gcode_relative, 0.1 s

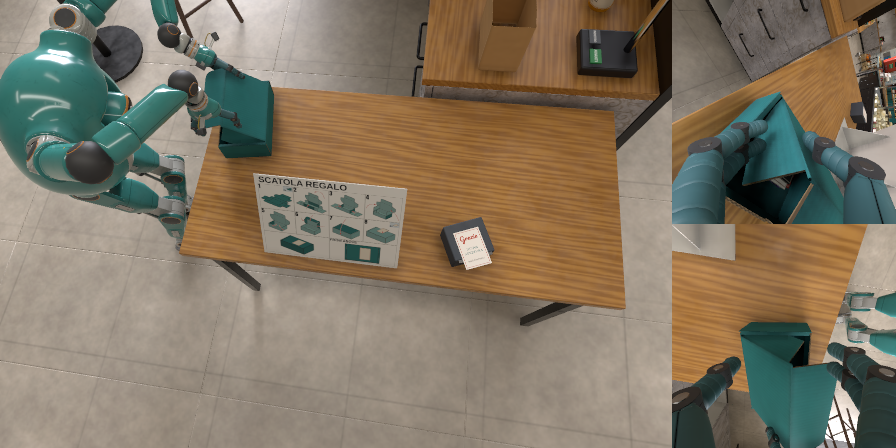R 481 -124 217, 7 8 -99, -100 5 -7, 95, tips 0 -56 145, 12 55 147, -12 56 147. L 524 115 141, 72 -27 -64, 40 -60 70, 38, tips 0 29 146, 12 -25 146, -12 -27 146. Base. Camera 848 -891 1364, -4 34 -94, 99 -11 -8

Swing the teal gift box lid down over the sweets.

T1 G91 G1 X2.8 Y21.2 Z4.6 A-1.6 B0.5 C-0.3 S95.2
T2 G91 G1 X0.0 Y0.0 Z0.0 A0.0 B0.0 C0.0 S36.7
